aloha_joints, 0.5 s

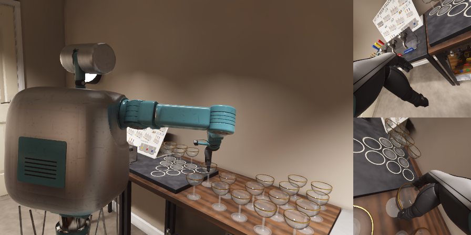R joints 73 97 -87 110 79 -32 10, 413 -481 120, 0 0 -100, 99 14 0, 76, tips 16 4 126, 21 96 127, 4 94 125. L joints 39 35 -68 142 8 -107 74, 347 115 91, 0 0 -100, -100 0 0, 88, tips 15 5 124, 21 -98 125, 4 -98 125. Torso joints 313. Base. Camera -773 -573 555, 96 22 -16, 23 -97 4
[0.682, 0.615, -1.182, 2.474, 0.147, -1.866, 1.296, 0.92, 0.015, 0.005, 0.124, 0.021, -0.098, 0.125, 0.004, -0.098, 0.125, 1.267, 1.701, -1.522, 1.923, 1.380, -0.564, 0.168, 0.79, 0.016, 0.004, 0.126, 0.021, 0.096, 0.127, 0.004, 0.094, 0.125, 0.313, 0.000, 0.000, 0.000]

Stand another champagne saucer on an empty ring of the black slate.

[0.682, 0.616, -1.182, 2.474, 0.147, -1.865, 1.296, 0.92, 0.015, 0.005, 0.124, 0.021, -0.098, 0.125, 0.004, -0.098, 0.125, 1.306, 1.572, -1.402, 1.996, 1.432, -0.727, 0.080, 0.63, 0.016, 0.025, 0.125, 0.021, 0.083, 0.129, 0.004, 0.087, 0.125, 0.313, 0.000, 0.000, 0.000]
